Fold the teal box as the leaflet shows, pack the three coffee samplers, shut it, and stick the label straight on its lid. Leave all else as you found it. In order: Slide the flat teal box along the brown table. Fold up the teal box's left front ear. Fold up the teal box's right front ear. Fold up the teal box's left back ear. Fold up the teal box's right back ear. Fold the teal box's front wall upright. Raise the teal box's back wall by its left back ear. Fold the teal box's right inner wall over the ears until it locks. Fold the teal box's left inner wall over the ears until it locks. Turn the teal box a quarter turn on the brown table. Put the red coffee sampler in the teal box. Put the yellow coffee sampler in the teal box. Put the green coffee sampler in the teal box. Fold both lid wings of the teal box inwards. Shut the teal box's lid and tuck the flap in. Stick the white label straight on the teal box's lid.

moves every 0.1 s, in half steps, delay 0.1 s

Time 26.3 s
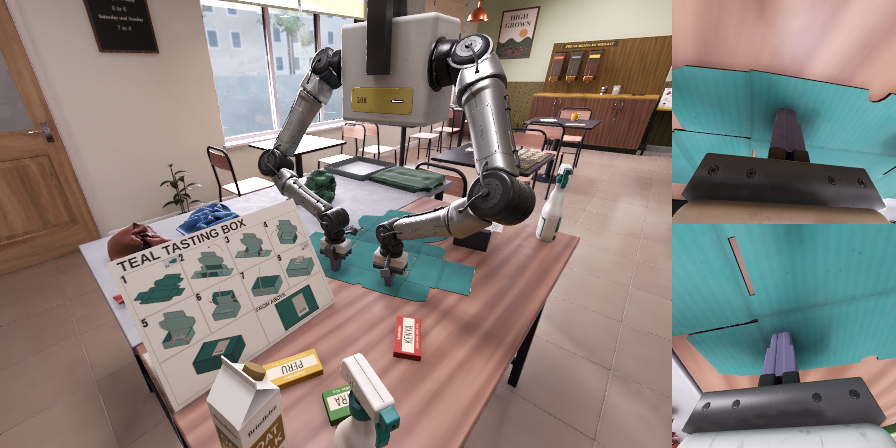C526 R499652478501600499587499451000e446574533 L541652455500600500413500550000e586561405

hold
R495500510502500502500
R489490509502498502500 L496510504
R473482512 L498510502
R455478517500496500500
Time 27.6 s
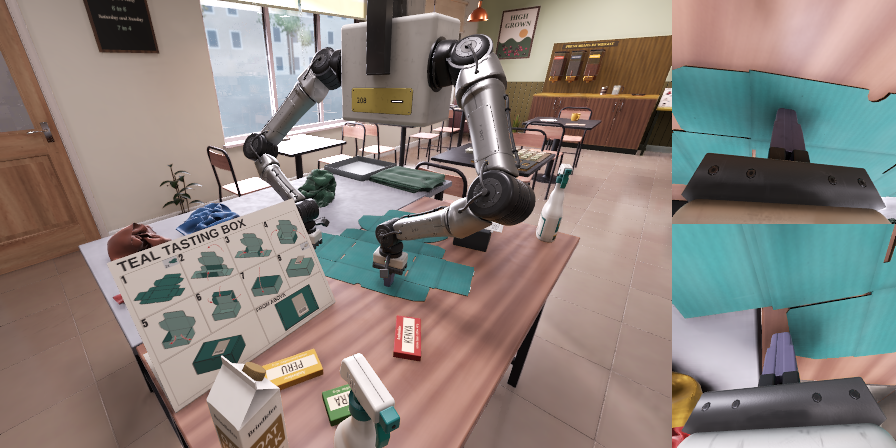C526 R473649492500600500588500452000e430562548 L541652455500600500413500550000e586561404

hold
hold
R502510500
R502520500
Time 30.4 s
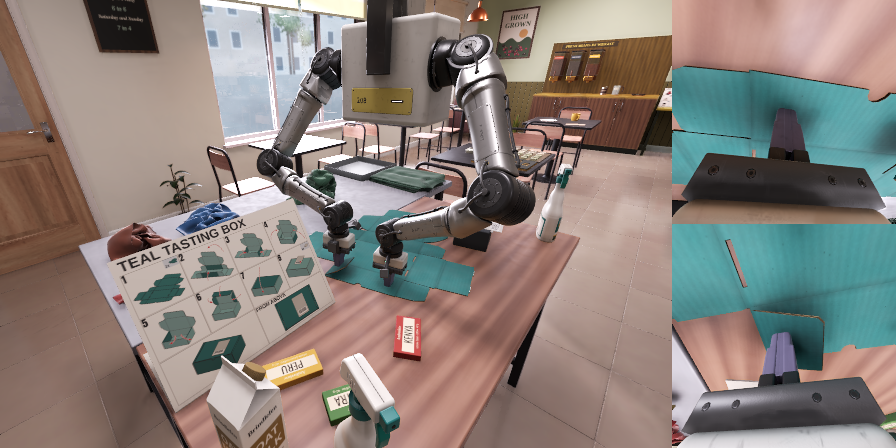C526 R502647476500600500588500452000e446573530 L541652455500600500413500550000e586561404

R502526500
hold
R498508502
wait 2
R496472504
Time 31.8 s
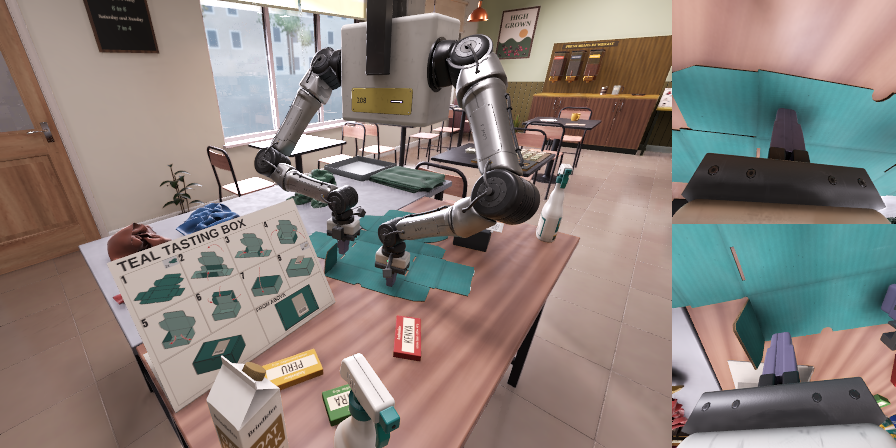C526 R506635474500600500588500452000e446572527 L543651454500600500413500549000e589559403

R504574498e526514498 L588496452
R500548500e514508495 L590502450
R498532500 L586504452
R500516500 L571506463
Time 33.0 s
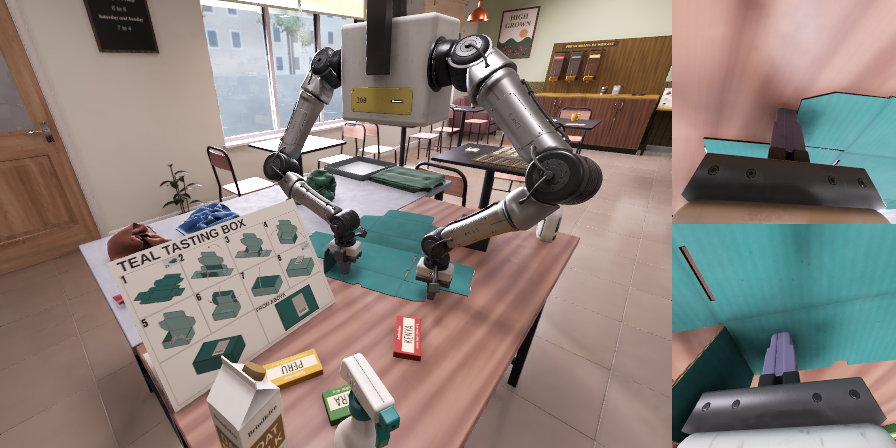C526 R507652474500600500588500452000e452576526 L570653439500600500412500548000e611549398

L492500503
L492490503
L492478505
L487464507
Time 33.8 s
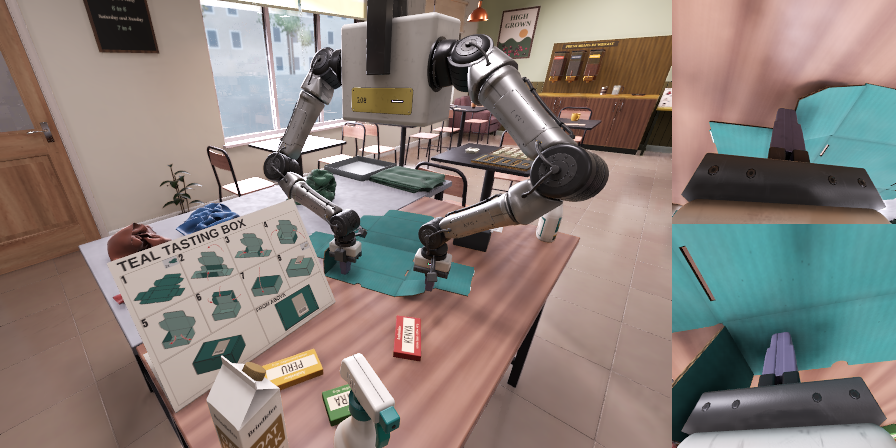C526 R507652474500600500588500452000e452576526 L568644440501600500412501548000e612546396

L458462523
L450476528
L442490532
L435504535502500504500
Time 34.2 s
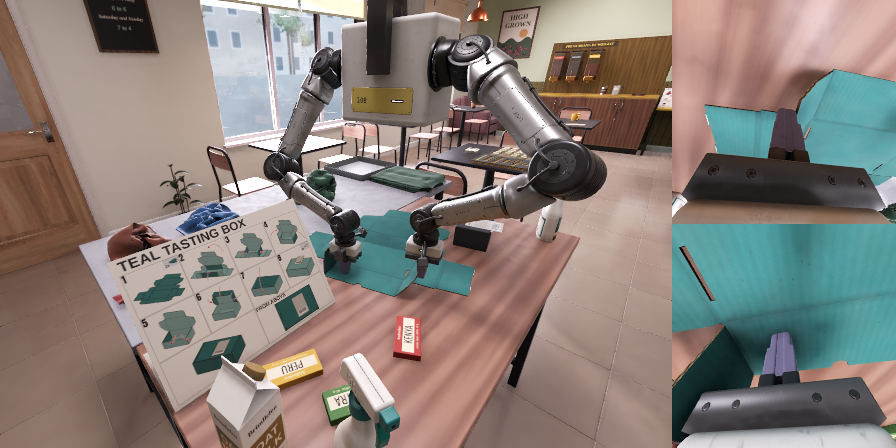C526 R507652473500600500588500452000e452576526 L561636444501600500412501548000e608545395

L437510534504500506500
L441524534505500508500
L448538530505500510500
L458550525505500510500
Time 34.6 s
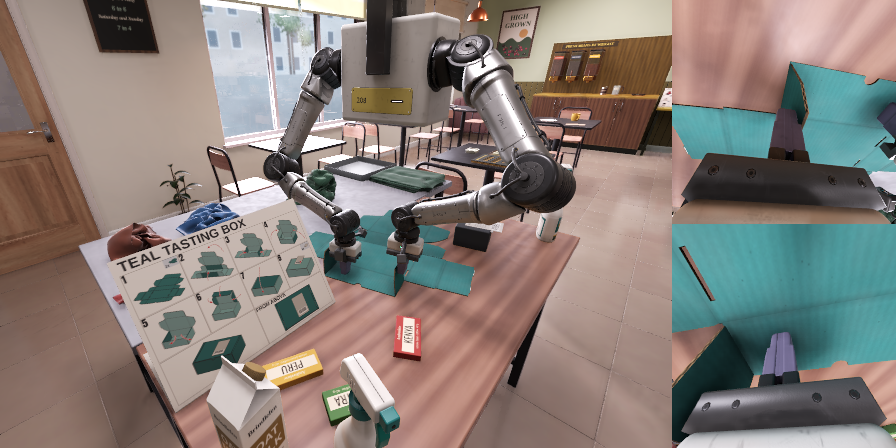C526 R507652473500600500588500452000e452576526 L548638451497600502412496548000e598552397

L467556518503500508500
L479552511
L492542505502500502500
L498524502
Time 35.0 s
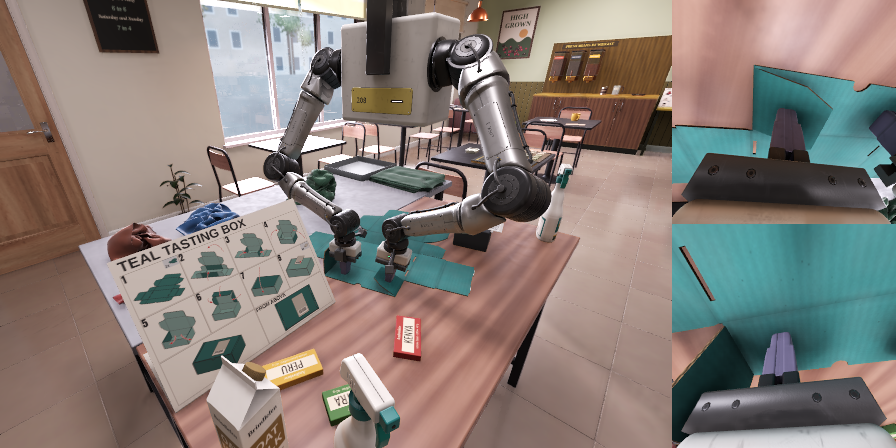C526 R507652473500600500588500452000e452576526 L540649455491600504413490548000e592559402

L502512500
hold
hold
L502496500e494496496
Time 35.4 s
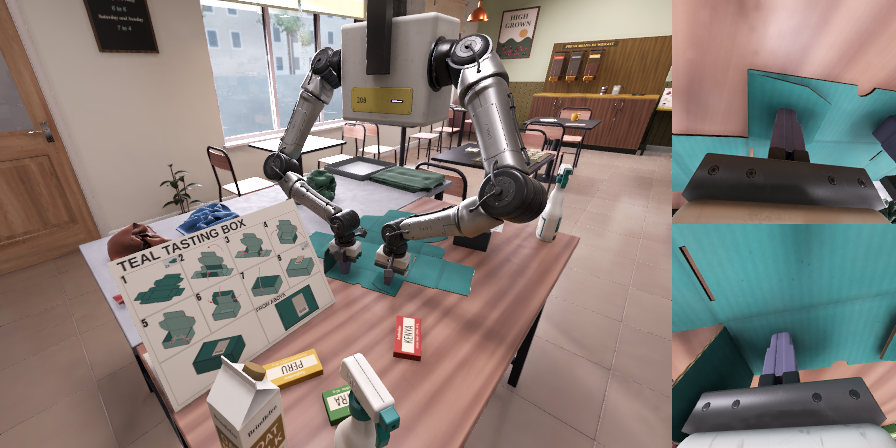C526 R507652473500600500588500452000e452576526 L540651455490599505413489548000e592560403

L504476498498500498500
L506442496498500496500
R500506502 L510416499496500494500
R504494506 L515412509496500494500
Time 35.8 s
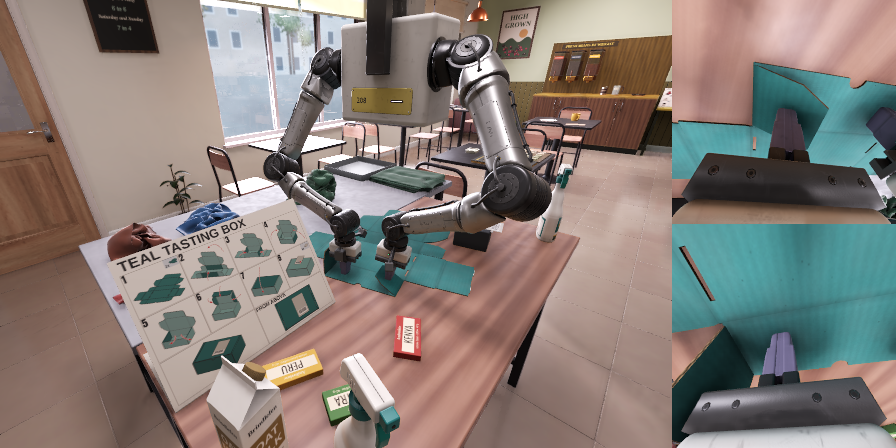C526 R507652473500600500588500452000e452576526 L541643455492600504413491548000e592557401

R507480517 L524424528496500494500
R515464541 L538452555496500494500
R521458566 L548482578496500494500
R523468594e482500559 L557504596
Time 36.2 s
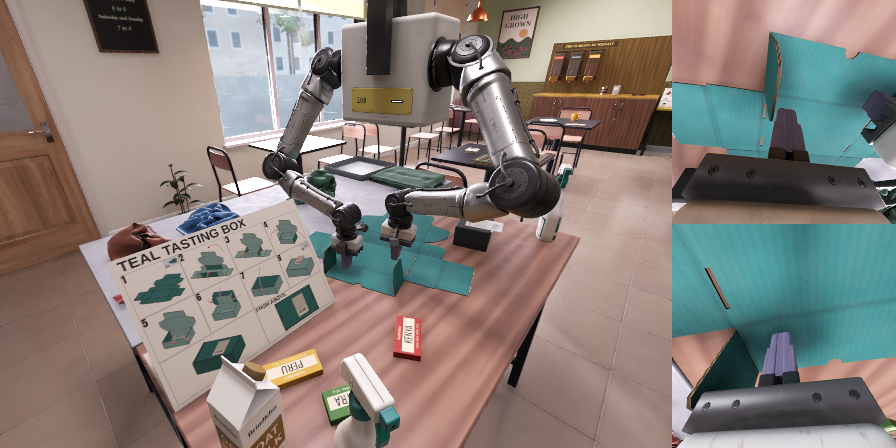C526 R509647479500600500588500452000e451576529 L547630462496600501412496548000e593554399

R520480614e481498571 L559514603498500496500
R503492623e476492584 L557524604498500496500
R489500624e473486592 L551532602498500496500
R475506623e469476594 L549540600
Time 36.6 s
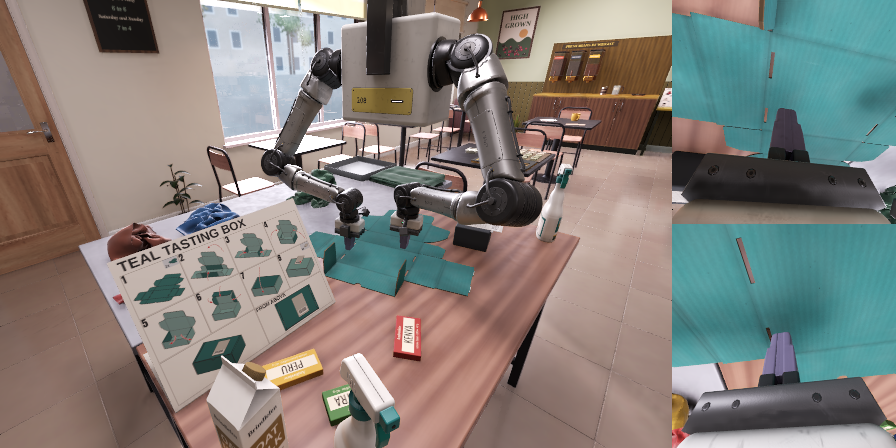C526 R511644504500600500588500452000e445575548 L559635485500600500412500548000e594569413

R469508622e467468594 L547546598
R465510624e467460594 L545552596
R465510624e471458592 L540552589
R473514616e482460583 L533546573
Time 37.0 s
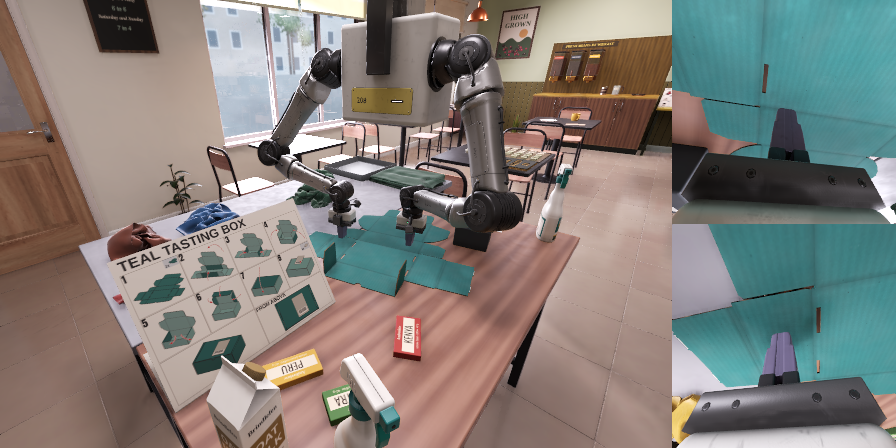C526 R504645530500600500588500452000e439567567 L568645505500600500412500548000e595580430

R484520607e493468570 L522538550
R496526586e502482550 L514522525
R504526560e508494533
R506516531e507500515
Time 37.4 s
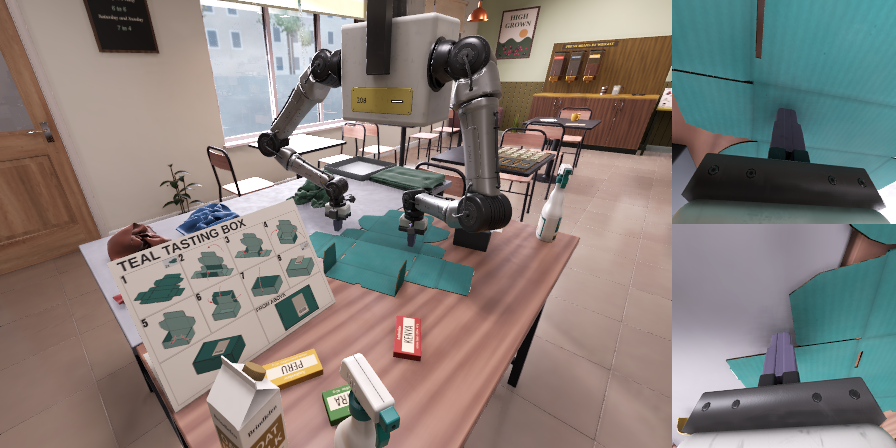C526 R502649547500600500588500452000e438563577 L572650512500600500412500548000e595583436

R503506510
hold
hold
hold
hold
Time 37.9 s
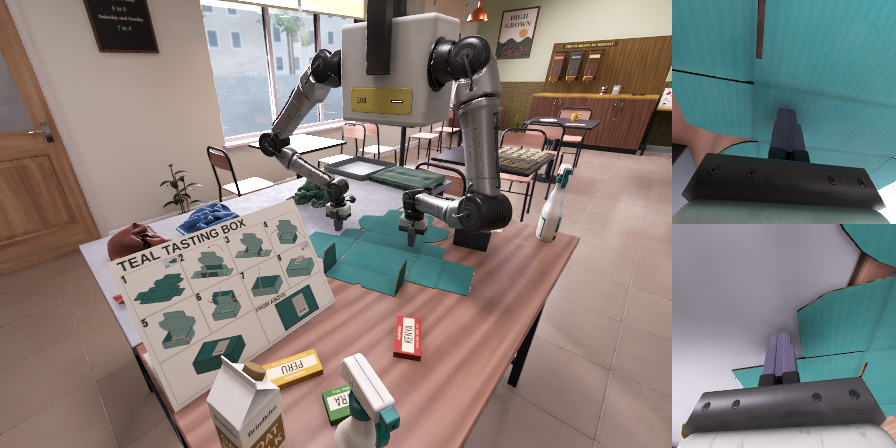C526 R503650549500600500588500452000e439563579 L572650512500600500412500548000e596583436

R502506500 L502508502
R506512500 L502514502
R508514499 L502518504
R508512497 L500516502
R510506495 L500510500
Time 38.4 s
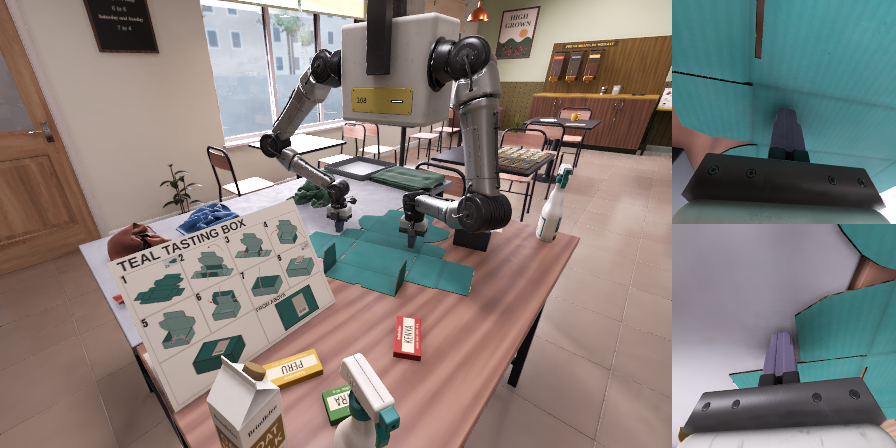C526 R504652549500600500588500452000e440564578 L572652512500600500412500548000e596583437

R512502495
hold
R506498498
R506490498
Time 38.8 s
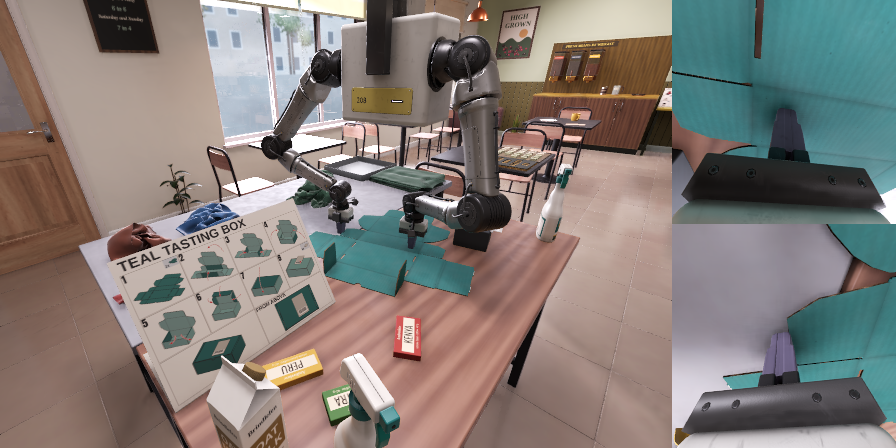C526 R505653548500600500588500452000e441566578 L572652512500600500412500548000e596583437

R508478499
R510464495
R515454493
R521450489e496496500
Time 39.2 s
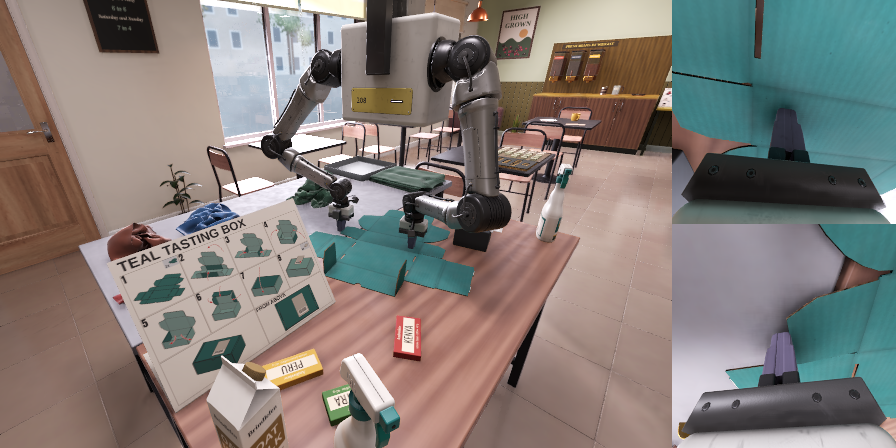C526 R505649548499600500588501452000e441565578 L572652512500600500412500548000e596583437

R527450486e500502494
R535454483e509512491
R542462479e517520487
R550474474e528530480
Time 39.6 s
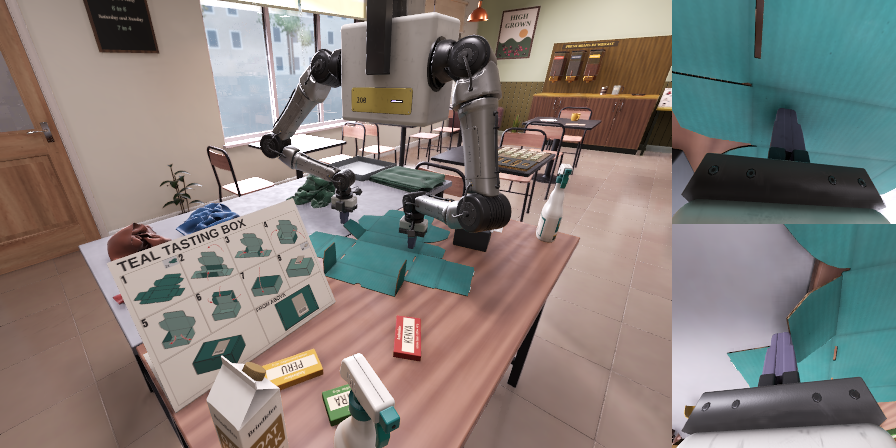C526 R510638545499600501588501452000e441566577 L572652512500600500412500548000e596583437

R558488470e538540473
R567504465e549548465
R567516465e555550462
R560524468e553542464
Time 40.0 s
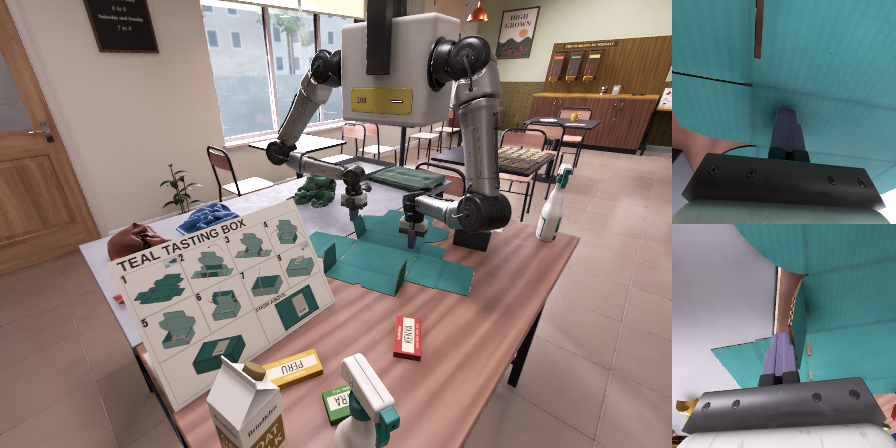C526 R520636540500600500588500452000e447572573 L572652512500600500412500548000e596583437

R552536472e550536468
R544552477e546530471
R533554482e538524477
R519550489e527516484
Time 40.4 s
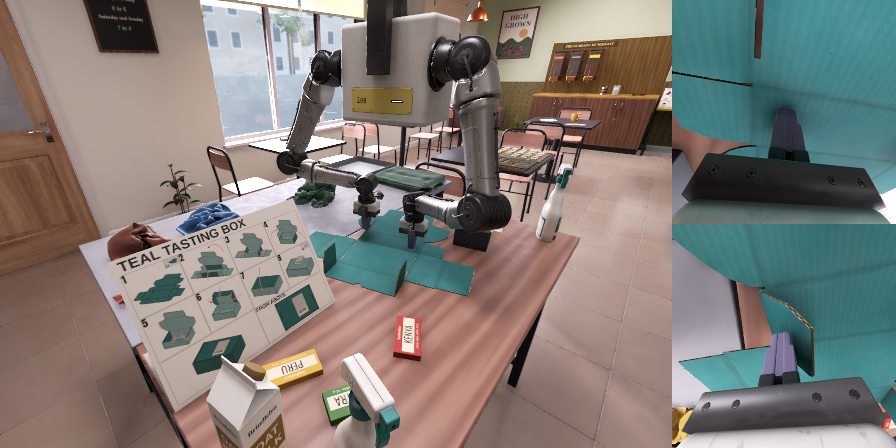C526 R531643534500600500588500452000e458580566 L572652512500600500412500548000e596583437

R508542495e517508489
R502526498
R500512500
hold
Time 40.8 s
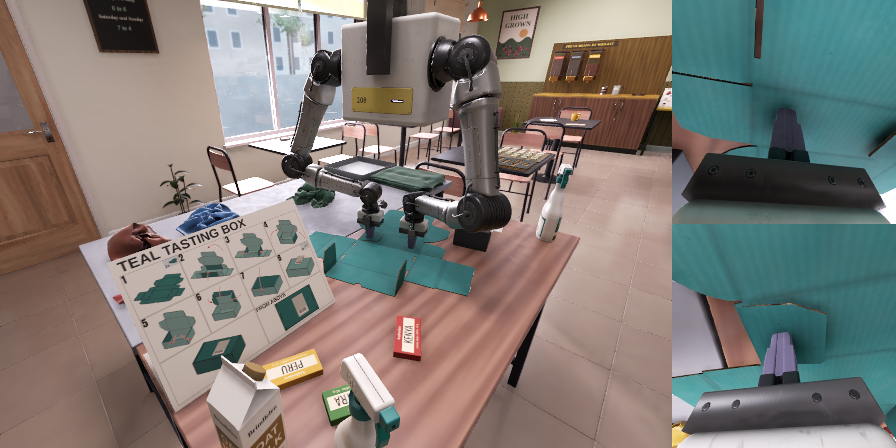C526 R534651532500600500588500452000e462582564 L572652512500600500412500548000e596583437

hold
R496472502
R496436504
R500404502e485492507
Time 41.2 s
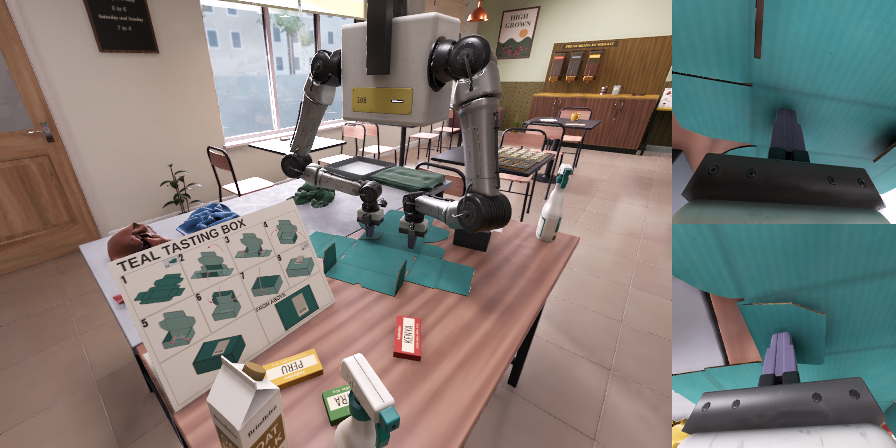C526 R534647533500600500588500452000e462582564 L572652512500600500412500548000e596583437

R506400496e494498500
R515432491e507506490 L504502496
R521482489 L513494493
R521546489 L533486482e543488485
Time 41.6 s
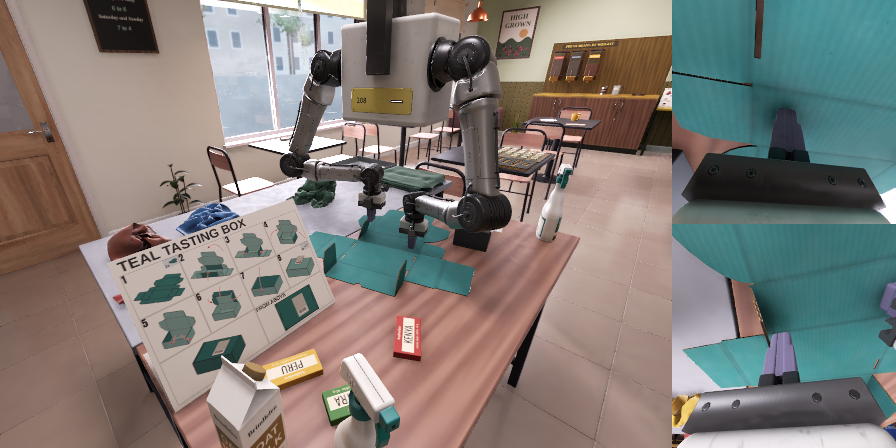C526 R536632532500600500588500452000e460581565 L572652512500600500412500548000e596583437

R515590491 L554482470e568478477
R506596496 L575488459e590468470
R502574498 L586496452e599458469
R500548500 L590502448
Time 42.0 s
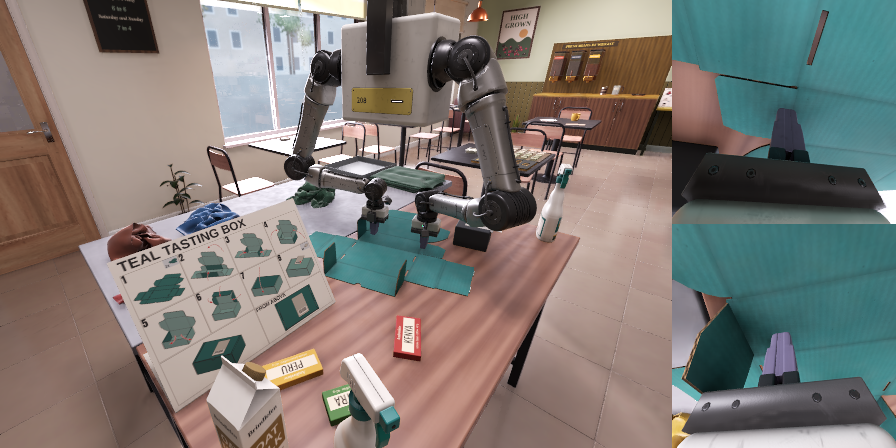C526 R538647530500600500588500452000e465583562 L584649505500600500412500548000e608579433

R500532500 L588504452e582452470
R500516500 L571506461e571458483
L552508472e553470492
L527512486
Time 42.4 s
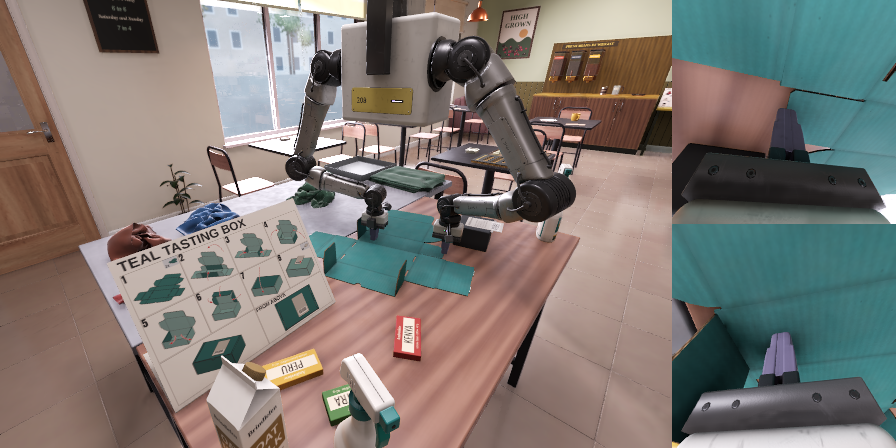C526 R538652530500600500588500452000e466584562 L601650496500600500412500548000e627569427

L506514494
L494512504
L492510505
L489506507
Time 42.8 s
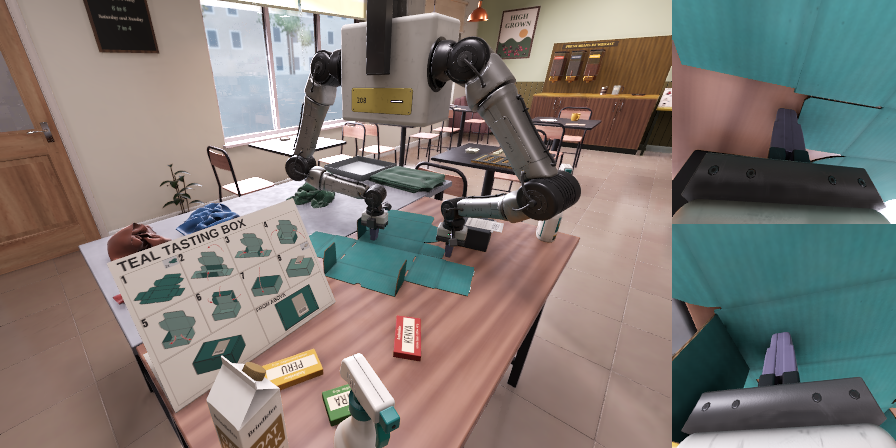C526 R538652530500600500588500452000e466584562 L602653496500600500412500548000e627569427

L489502507
L492502505
L494500504
L492490503
